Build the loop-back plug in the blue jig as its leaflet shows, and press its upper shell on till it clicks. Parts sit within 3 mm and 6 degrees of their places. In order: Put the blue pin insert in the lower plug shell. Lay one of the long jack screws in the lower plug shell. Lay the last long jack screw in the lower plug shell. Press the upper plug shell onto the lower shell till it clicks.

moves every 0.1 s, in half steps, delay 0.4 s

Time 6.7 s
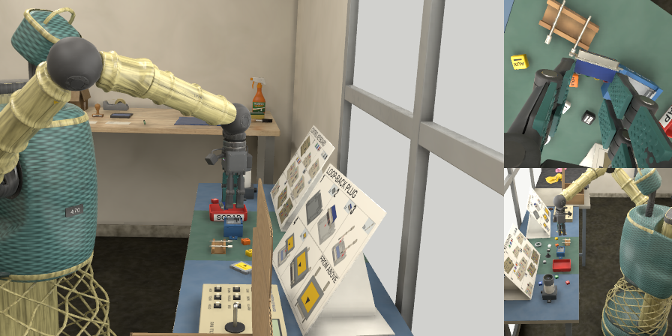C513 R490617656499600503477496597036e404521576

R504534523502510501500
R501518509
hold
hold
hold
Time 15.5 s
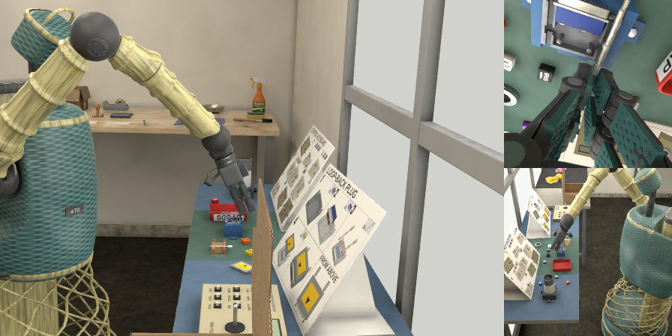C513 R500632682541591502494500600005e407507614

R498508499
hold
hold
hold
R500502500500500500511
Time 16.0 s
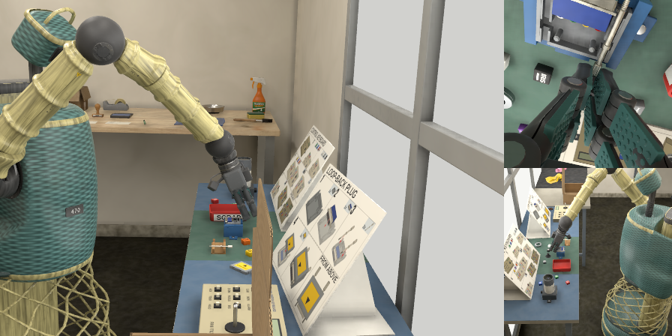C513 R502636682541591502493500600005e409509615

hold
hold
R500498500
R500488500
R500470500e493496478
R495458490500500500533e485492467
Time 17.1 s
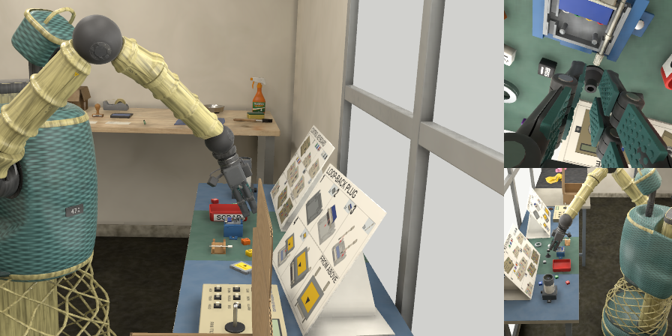C513 R501631681541591502493500600018e407508612

R466502408499502502500
R467506411499502502500e459494438
R469514413e464500442
R472522421500502500500e471502453
R479526441500502500500
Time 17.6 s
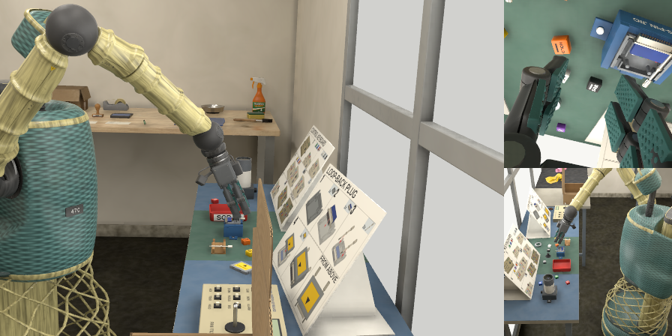C513 R494626660541591502494500600050e396503596

R487530467
R496522483
R498510495
hold
hold
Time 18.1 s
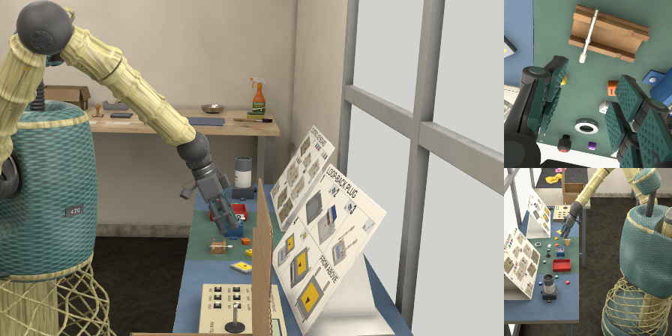C513 R487630640541591502495500600050e387502582

hold
R516508502499500502468
R531514503497500501500
R535518504
R528518504
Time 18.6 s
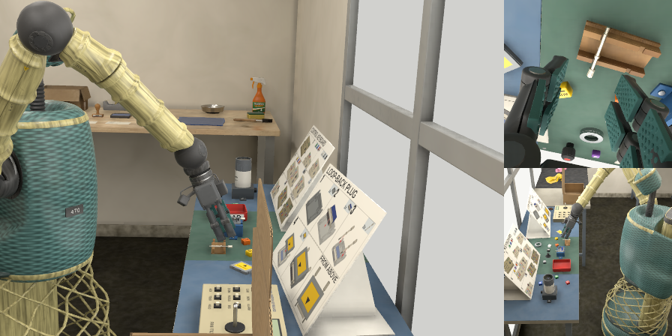C513 R486634636541591502496500600050e387503582

R519516501
R511516500
R504516501498498499500e511508504
R502514501
R500510500
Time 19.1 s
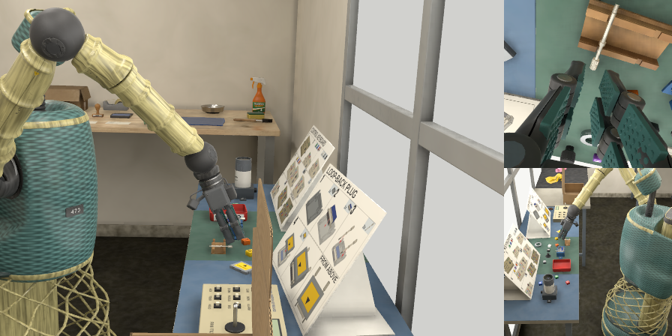C513 R492637637540592501496501600018e394506584

hold
hold
R500498500500500500482
R500500500
hold
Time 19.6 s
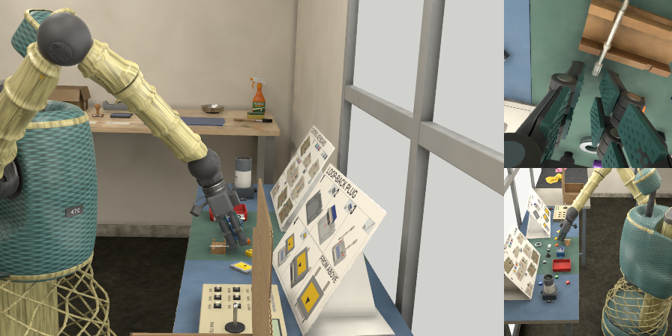C513 R494641637540591500495502600018e397508585

hold
hold
hold
R499480502
R500458504
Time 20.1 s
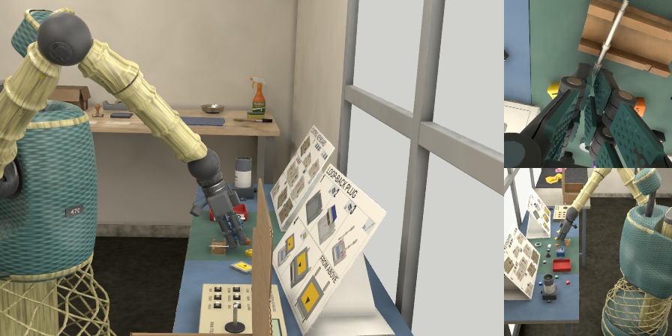C513 R494641637540591500495502600006e397508585

R503448520
R505452538e492490504
R509470555502500501500
R510486566
R509498572
R510500574e525500552
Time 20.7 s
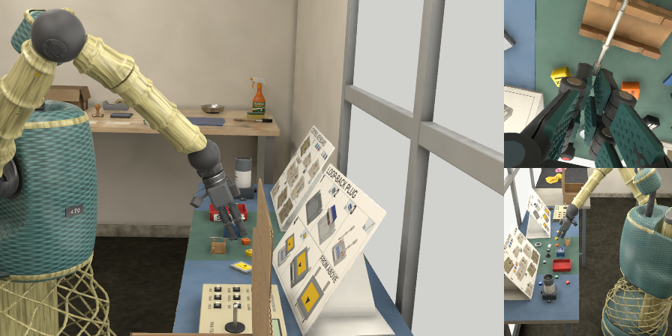C513 R494634639540591501495502600006e393506584

R511502573e527504548
R511504568e525504548
R508504559e519504539
R503504542
R503500520503500499500
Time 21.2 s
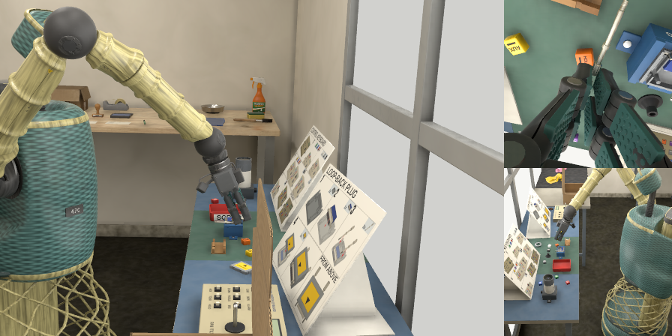C513 R496630657540592501495501600006e398505595

hold
hold
hold
R512506502499498502500
R521512501
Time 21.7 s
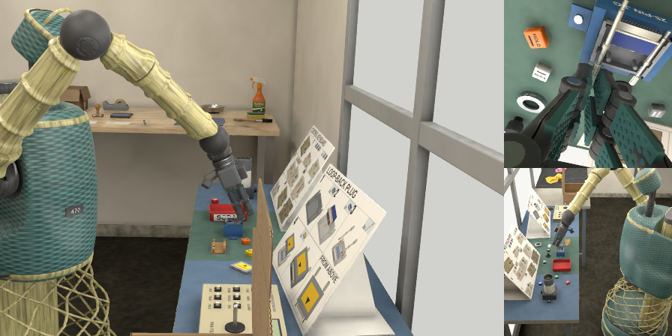C513 R498631670540592501495501600006e403506604

R519516501499498502500
R511514500500498500500
R504512500
R500510500
R500508500
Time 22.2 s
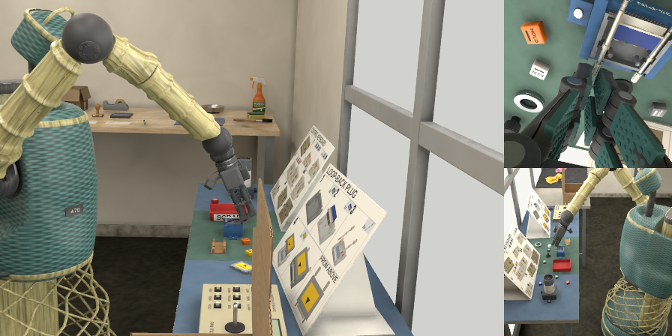C513 R501632670539592502494500600006e405508604

R500506500
R500504500
hold
hold
R498502499500500500511
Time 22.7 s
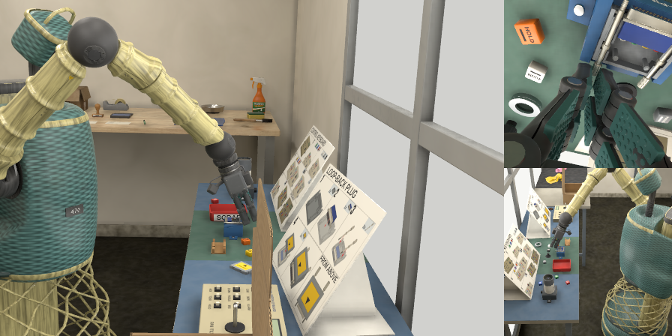C513 R502635671539592502493500600006e407510605

hold
R500500500
hold
R500488500
R500468500500502500500e488492487
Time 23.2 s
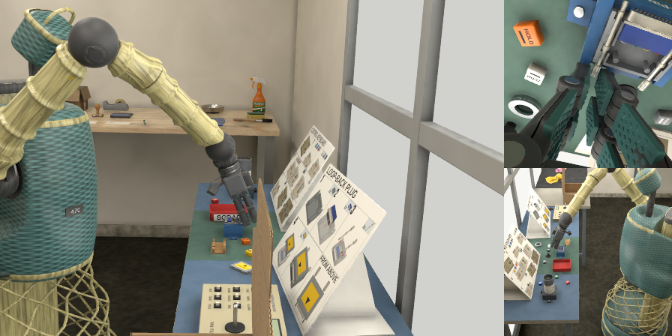C513 R502636670539592502494500600016e407510605

R499454491499512502540e482486491
R500450478500530504540e476478506
R498458465502546507540e478474518
R497472450501556509540e483478522
R497486439502562511537
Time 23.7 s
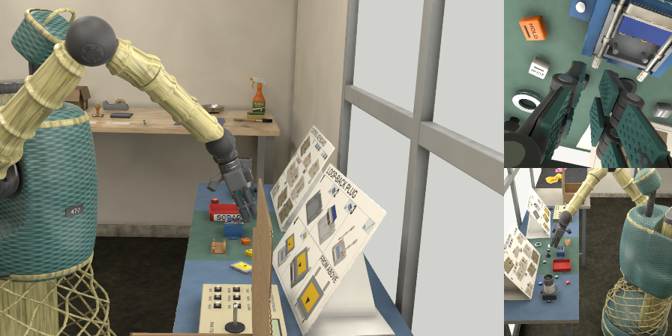C513 R502632670539592502495500600017e406509604

R498492433505564510500
R496494432505562510500
R496496430505562508500e497498501
R498498431506564507500e500502494
R496500430508562507500
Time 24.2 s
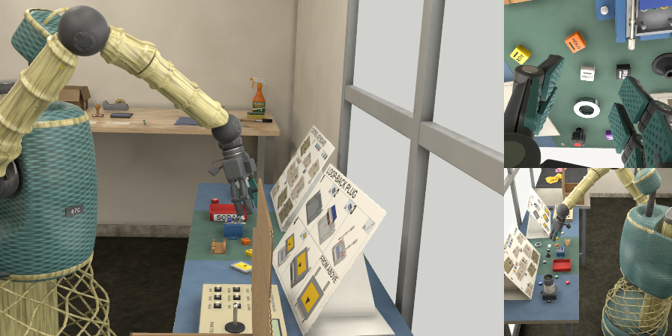C513 R502624659530595488537500593057e401504607

R496500432508562507500
R496502432509562505500
R499504435509562504500e501506481
R498508437510562502500e502508477
R497514439510562502500e503506482
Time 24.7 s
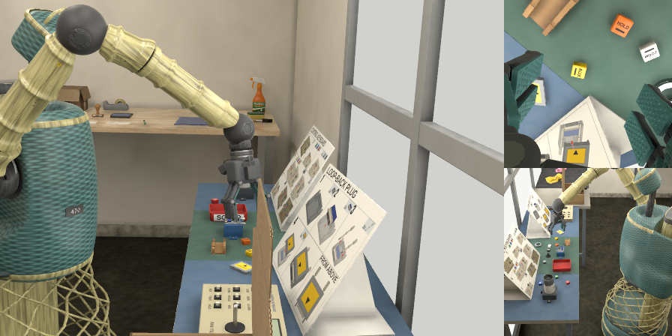C513 R500623638511598481587500550090e400503607

R495518445510562502500e502506484
R498524448509562499500e502508484
R499530451510562497500e503508486
R499536457508560495500e506508489
R498540465507556494500
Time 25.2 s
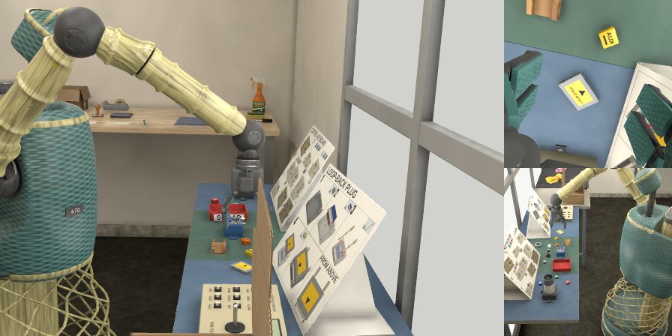C513 R500625620499599489600500491090e400504602

R498540471506548496500
R500530483503534497500
R501518492503518497500
R499506497501506498500
hold
